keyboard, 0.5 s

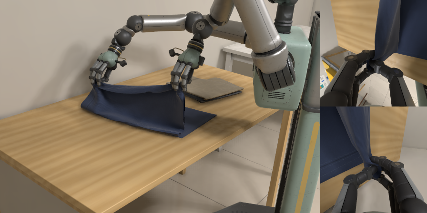R -236 603 1644, -42 73 -55, -43 -69 -58, 0, tips 0 0 140, 23 1 143, 0 18 149, -23 -2 141. L 101 525 1428, -32 86 -40, 52 51 68, 0, tips 0 -2 139, 23 2 142, 0 -18 148, -23 5 140. Base. Camera 721, 2 39 92, 100 -6 0

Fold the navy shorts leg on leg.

R> d8 f15 w13 k1 j1 L> d19 f26 w25 k1 j1
